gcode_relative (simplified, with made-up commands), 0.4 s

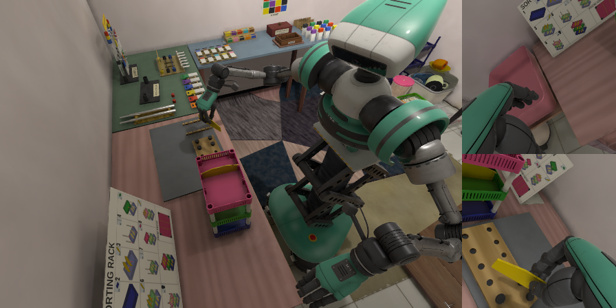R 504 -328 200, 2 -1 -100, 88 47 1, 0, tips 15 39 124, 24 53 126, 7 53 125, -10 42 56, -22 41 51. L 426 418 236, 0 -1 -100, -100 1 0, 96, tips 15 12 123, 21 -106 124, 4 -106 125, -13 -107 122, -28 -104 102. Base. Camera 668 486 907, -20 -62 -76, -94 35 -4

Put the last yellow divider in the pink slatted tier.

T1 G91 G1 X10.7 Y80.1 Z51.9 A0.3 B-0.1 C12.0 S0.0
